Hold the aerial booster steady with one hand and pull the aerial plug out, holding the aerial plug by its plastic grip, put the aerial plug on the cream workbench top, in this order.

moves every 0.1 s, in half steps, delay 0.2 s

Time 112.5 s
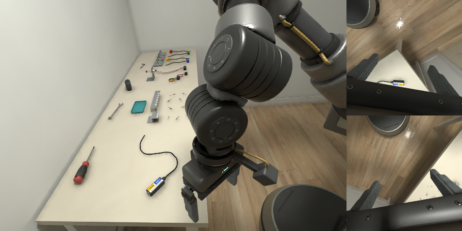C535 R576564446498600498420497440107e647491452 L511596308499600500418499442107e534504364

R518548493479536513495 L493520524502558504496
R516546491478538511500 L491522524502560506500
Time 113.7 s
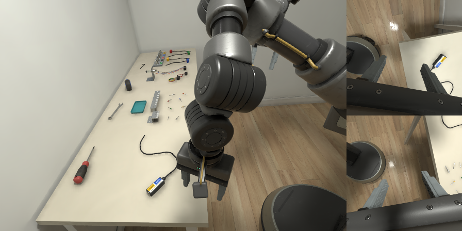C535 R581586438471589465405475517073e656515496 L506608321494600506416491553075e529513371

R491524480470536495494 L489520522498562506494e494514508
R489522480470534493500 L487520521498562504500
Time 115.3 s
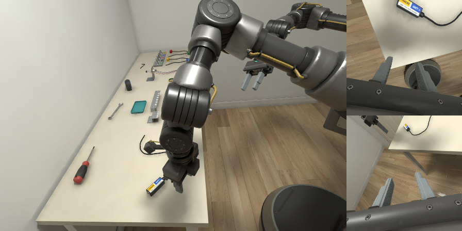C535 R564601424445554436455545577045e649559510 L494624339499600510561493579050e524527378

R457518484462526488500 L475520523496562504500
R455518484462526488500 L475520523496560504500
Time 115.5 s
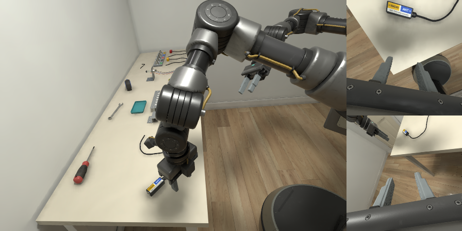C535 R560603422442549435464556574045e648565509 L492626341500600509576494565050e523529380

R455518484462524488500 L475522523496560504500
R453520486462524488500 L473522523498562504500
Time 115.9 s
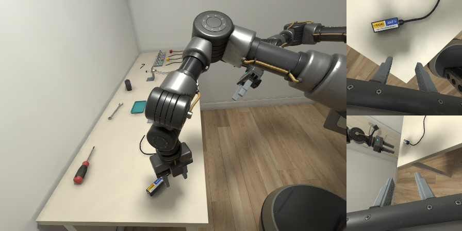C535 R551606419435537434480576562045e645579506 L487630346501600506596497529050e522536384

R446524488460524490500 L469520523496562504500
R444524488460522492500 L469520523496560502500
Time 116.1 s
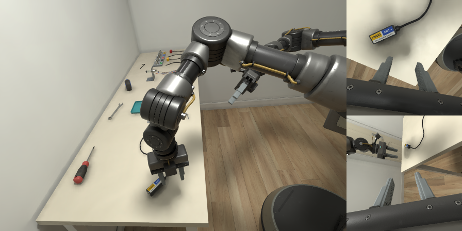C535 R546608418431531435488584553045e643587503 L484632348501600505600499509050e522539386

R442526488458522492500 L469522523496562502500e498524508
R441526486458522494500 L469522523496562502500e500510504
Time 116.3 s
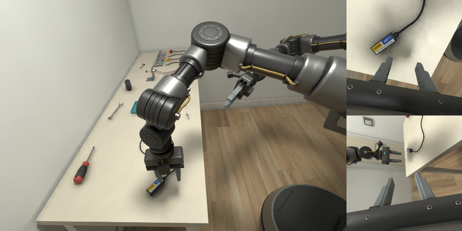C535 R541611417427525436494591542045e642594499 L481634350501600503599499489050e521542387

R438528488458522496500 L469520523498562504500e498510500
R442526488460520498500 L469518523498556502500e496518502
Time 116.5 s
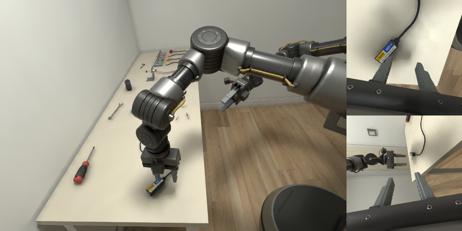C535 R535613416423518439499596529045e640602494 L478637352501600502595499468050e521544387

R448524490466516501500 L473516519498550502500
R458518492472512503500 L477514517498540502500
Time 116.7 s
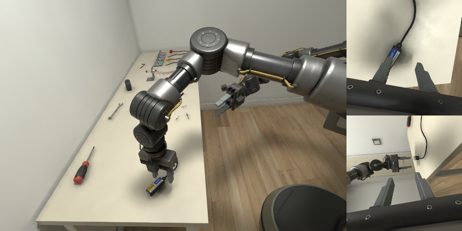C535 R529616415419510442501599516045e639609488 L475638354500600501587500450050e521545387

R468514495480510503500 L486510511500530500500
R482508497486506503500 L492506508500518500500
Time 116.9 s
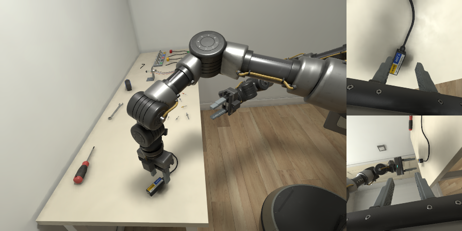C535 R525618414417504445501600506045e638614482 L472640356500600500579500438050e520548388

R492502498494504502500
hold
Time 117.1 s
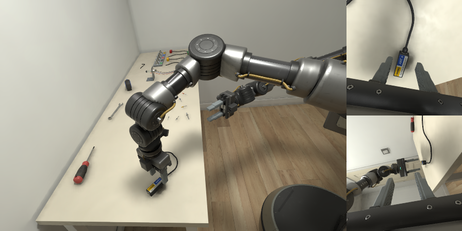C535 R522619413415501447500600501045e638617479 L471641357500600500574500433050e520549387

hold
R502500500
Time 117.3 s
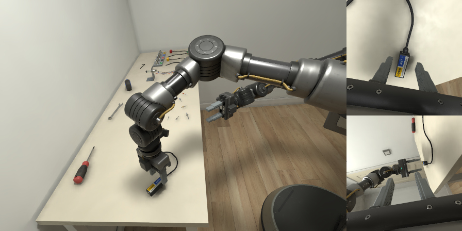C535 R522619413415500447500600500045e638617479 L471641357500600500573500432050e520549387

hold
L500498500500500500495
L500506502
L498518502500502500488
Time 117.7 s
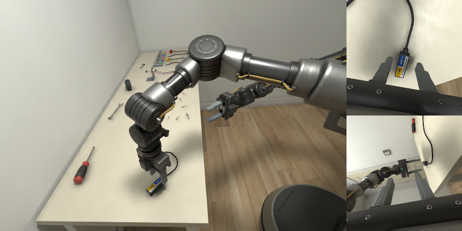C535 R522619413415500447500600500045e638617479 L471641357500600500573500432050e520549387

L498530502
L496538500500502500493
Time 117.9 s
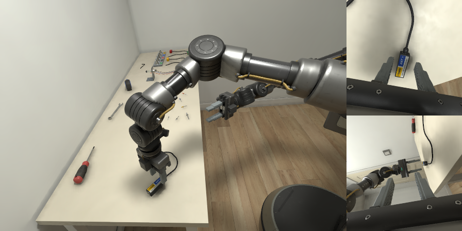C535 R522619413415500447500600500045e638617479 L471641357500600500573500432039e520550387

R500500500 L498536500
L500528500
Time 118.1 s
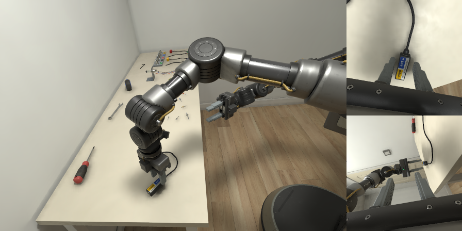C535 R522619413415500447500600500045e638617479 L471644357500600500573500431032e519553387

L502516502
L502508500
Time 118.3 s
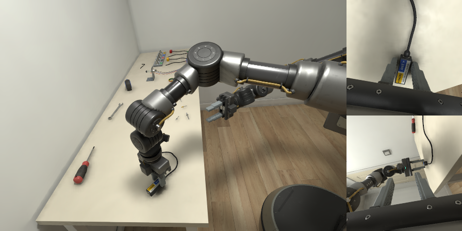C535 R522619413415500447500600500045e638617479 L471648357500600500573500431031e519555387

hold
L500500500500500502469
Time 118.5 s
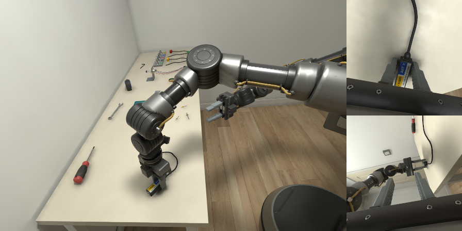C535 R522619413415500447500600500045e638617479 L471650357500600500573500431031e519556387

hold
hold
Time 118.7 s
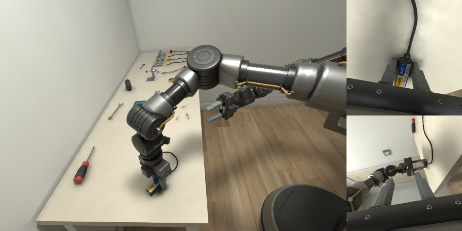C535 R522619413415500447500600500045e638617479 L471650357500600500573500431031e519556387

hold
hold
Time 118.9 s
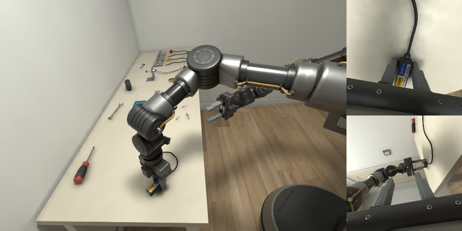C535 R522619413415500447500600500045e638617479 L471650357499600500573500431024e519556387

hold
L502480502500490500500
L506460508500480500500
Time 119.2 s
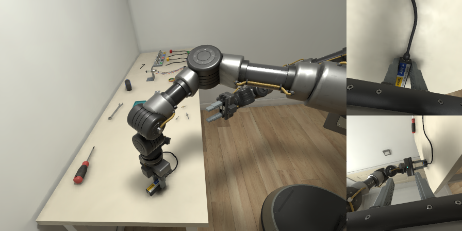C535 R522619413415500447500600500045e638617479 L471650357499600500573500431024e519556387

L511444518500470500500
L521440529500462500500
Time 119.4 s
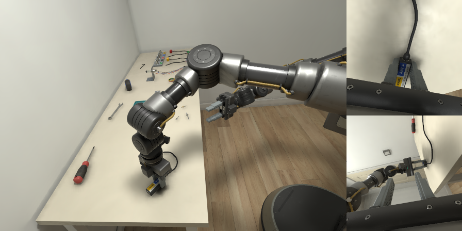C535 R522619413415500447500600500045e638617479 L471647358499600500577500436024e520553388

L528440541500452500500e531438529
L532444553500446500500
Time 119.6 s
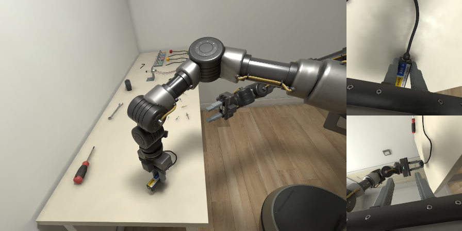C535 R522619413415500447500600500045e638617479 L473641360499600500584500445024e522548390

L538450562500444498500
L541456566500446498500
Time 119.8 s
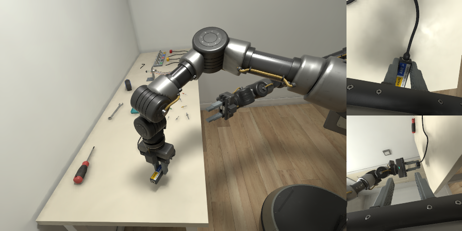C535 R522619413415500447500600500045e638618479 L476636365499600500592501461024e525542394

L545462570500444500500
L545466574500446500500
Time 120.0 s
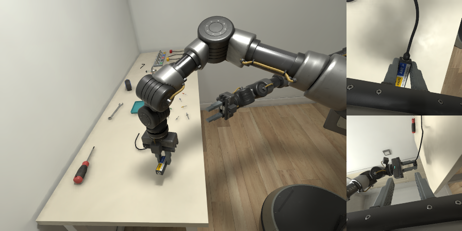C535 R522619413415500447500600500045e638618479 L479631371500600500598500478024e530537398

L547470576500446500500
L549472580502444500500
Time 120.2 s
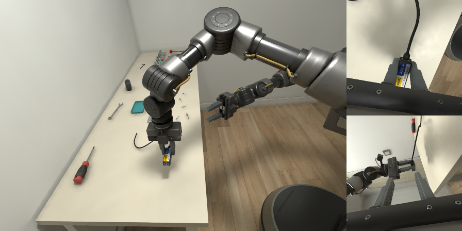C535 R522619413415500447500600500045e638618479 L484628378499600500600501496024e535534403

L553476582502444500500e562462539
L555478586500444498500e565464537
